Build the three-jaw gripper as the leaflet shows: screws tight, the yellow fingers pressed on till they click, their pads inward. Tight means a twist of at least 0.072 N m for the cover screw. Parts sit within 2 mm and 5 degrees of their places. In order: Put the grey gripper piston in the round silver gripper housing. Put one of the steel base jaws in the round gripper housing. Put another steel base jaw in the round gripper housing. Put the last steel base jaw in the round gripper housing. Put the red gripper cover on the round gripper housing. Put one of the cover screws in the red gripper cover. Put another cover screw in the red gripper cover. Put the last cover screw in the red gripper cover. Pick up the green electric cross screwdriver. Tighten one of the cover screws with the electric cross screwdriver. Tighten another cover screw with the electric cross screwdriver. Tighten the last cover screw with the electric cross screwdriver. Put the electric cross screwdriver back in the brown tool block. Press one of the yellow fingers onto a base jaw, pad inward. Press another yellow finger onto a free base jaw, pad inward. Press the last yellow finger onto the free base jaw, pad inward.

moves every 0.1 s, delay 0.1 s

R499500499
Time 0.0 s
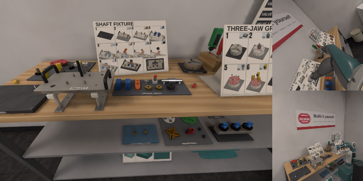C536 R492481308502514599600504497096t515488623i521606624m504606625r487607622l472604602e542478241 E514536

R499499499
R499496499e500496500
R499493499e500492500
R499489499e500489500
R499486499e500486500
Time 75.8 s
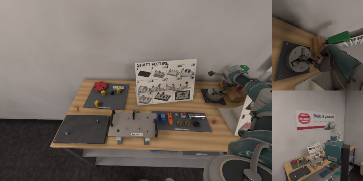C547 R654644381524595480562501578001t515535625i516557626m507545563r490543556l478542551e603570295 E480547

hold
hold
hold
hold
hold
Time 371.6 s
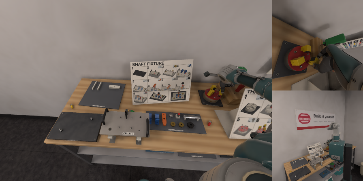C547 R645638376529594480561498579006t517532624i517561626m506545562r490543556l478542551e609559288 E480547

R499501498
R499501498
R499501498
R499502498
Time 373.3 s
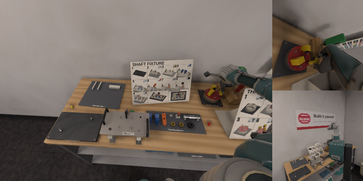C547 R645638376529594480561498579006t517532624i516561626m506545562r490543556l478542551e609559288 E480547

hold
R498500498
R498501498
R498502498
hold
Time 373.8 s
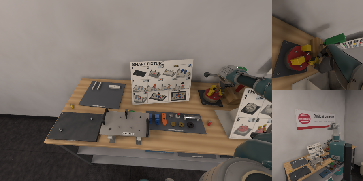C547 R645638376529594480561498579006t517532624i516561626m506545562r490543556l478542551e609559288 E480547

R499501498
R499501498
R499502498
Rt501520493
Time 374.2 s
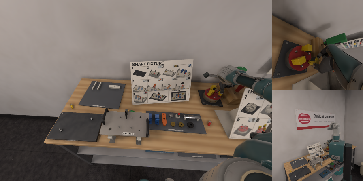C547 R645639376529594480561498579006t517532624i516561626m506545562r490543556l478542551e609560289 E480547

R499500498
hold
hold
hold
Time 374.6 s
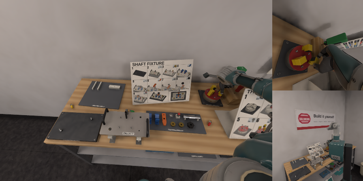C547 R645640376529594480561498579006t516532624i516561626m506545562r490543556l478542551e609560289 E480547

R499501499
R499502499
R499503498e497499506
R499503498
R499503499
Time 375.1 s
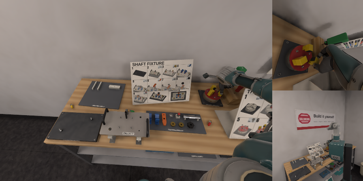C547 R645641376529594480561498579006t516532624i516561626m506545562r490543556l478542551e608560290 E480547

R498504498
R499503498
R499502498
R499502498
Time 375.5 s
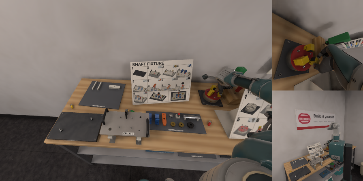C547 R645643376529594480561498579006t516532624i516561626m506545562r490543556l478542551e608560291 E480547

R499503498
R499503498
R499503498
hold
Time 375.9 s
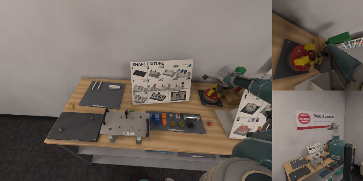C547 R645643376529594480561498579006t515533624i516561626m506545562r490543556l478542551e608560292 E480547

R499503498
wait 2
R499502498
R499501498t504520493
R499500498
R499499498
R499498498
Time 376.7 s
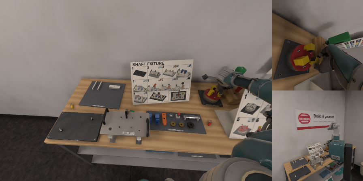C547 R645643376529594480561498579006t515532624i516561626m506545562r490543556l478542551e608560291 E480547

R498497498
R498497498
hold
hold
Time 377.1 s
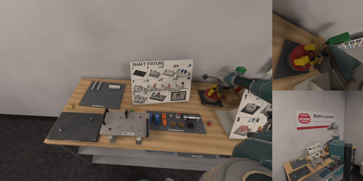C547 R645643376529594480561498579006t516532624i517561626m506545562r490543556l478542551e608560290 E480547

hold
R499498498
R499499498t502515495i502484494
Rt500505499i500495499
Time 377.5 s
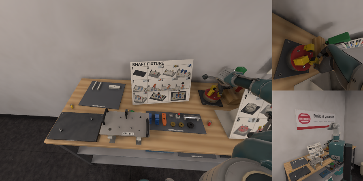C547 R645643376529594480561498579006t517532624i517561626m506545562r490543556l478542551e608560290 E480547

Rt500499500i500501500
Rt500499500i500501500
Rt500498500i500502500
Rt500498500i500502500
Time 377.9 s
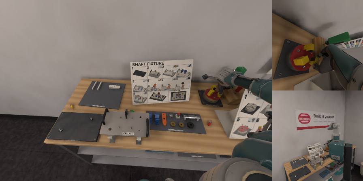C547 R645643376529594480561498579009t516530625i516564626m506545562r490543556l478542551e608560290 E480547

Rt500495500i500505500m500500502r500499501l500499501
Rt499493500i499507500m500499505r500500503l501497503
Rm500499506r500498506l500498505
Rm500500506r500499503
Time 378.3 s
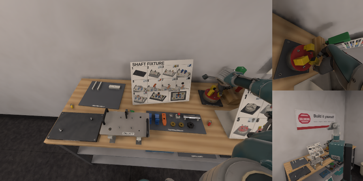C547 R645643376529594480561498579017t516525625i516569626m506545566r490543558l479540553e608560290 E480547

Rm500500506r500497504l500500503
Rm500500502r500498504
Rm500500502l501500502
Rm500500502
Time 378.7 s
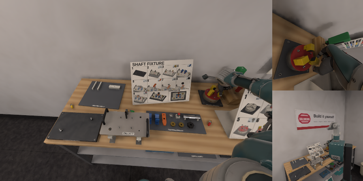C547 R645643376529594480561498579020t515523625i515572626m506544571r490539564l478539556e608560290 E480547

R499498498r500501501l500500502
R499492498r500501501l500500502
R499485498m500499501
R499479498m500499501
R499476498
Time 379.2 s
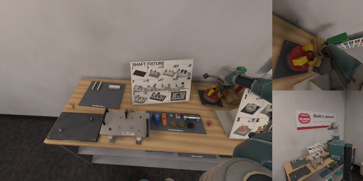C547 R645640376529594480561498579020t515522625i515572626m506544573r490540566l478539559e608559289 E480547

R499477498
R499481498
R499488498
hold
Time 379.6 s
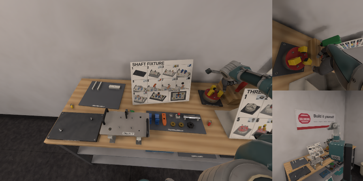C547 R645631376529594480561498579020t515522625i515572626m506543574r490540566l479539559e610558286 E480547

hold
hold
hold
R499492498t500499500i500501500
R499484498t500493500i500506500
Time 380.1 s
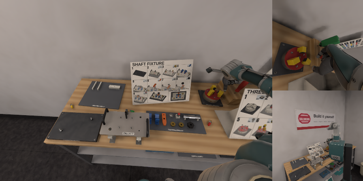C547 R645630376529594480561498579020t515522625i515572626m506543574r490540566l479539559e611558286 E480547

R496477497t500488500i500512500
R493474496t500483500i500516500
R485470493t500482499i500518499
R477468490t500482499i500517499
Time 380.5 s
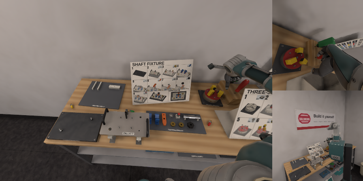C547 R644622375529594480561498579036t515512625i515582626m506543574r490540566l479539559e612557283 E480547

R472467489t500488500
R471468489500500501500
R473471490
R476474491
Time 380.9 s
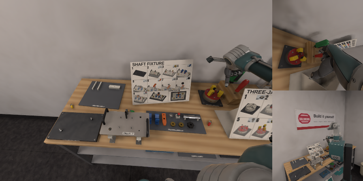C547 R633609372529594481561498579062t515494624i515599625m506543574r490540566l479539559e614557278 E480547

R480479492
R485484494
R492491496
R497496498
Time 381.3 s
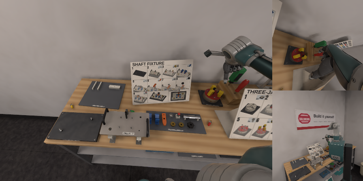C547 R625600369528594481561498579062t515494625i515600625m506543574r490540566l479539559e615556276 E480547

hold
hold
hold
hold
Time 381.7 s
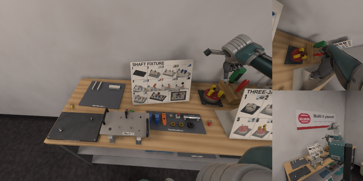C547 R625599369528594481561498579062t515494625i515600625m506543574r490540566l479539559e615556277 E480547

hold
hold
hold
hold
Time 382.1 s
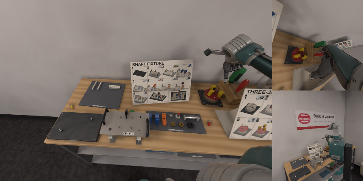C547 R625599369528594481561498579062t515494625i515600625m506543574r490540566l479539559e615556277 E480547

hold
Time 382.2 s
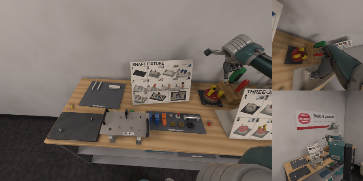C547 R625599369528594481561498579062t515494625i515600625m506543574r490540566l479539559e615556277 E480547

R499499498
done
